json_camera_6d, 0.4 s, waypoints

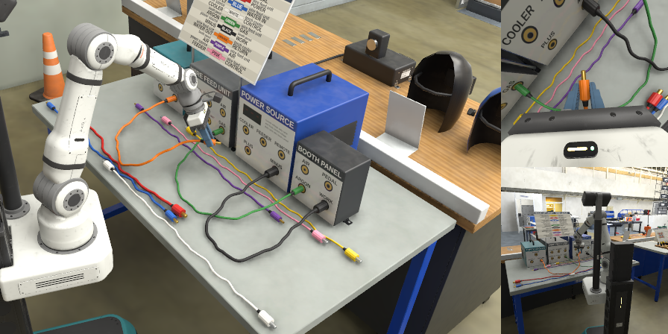R -132 -85 1851, 33 79 52, -9 58 -81, 18. Base. Camera 1162, 7 -81 -59
{"arm": {"position": [-0.132, -0.085, 1.851], "rotation": [0.940, -0.220, -0.260, -0.089, 0.577, -0.812], "gripper": 0.018}, "base": [0.000, 0.000, 0.000]}

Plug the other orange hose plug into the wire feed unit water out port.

{"arm": {"position": [-0.143, -0.138, 1.919], "rotation": [0.920, -0.392, -0.026, 0.225, 0.581, -0.782], "gripper": 0.000}, "base": [0.000, 0.000, 0.000]}
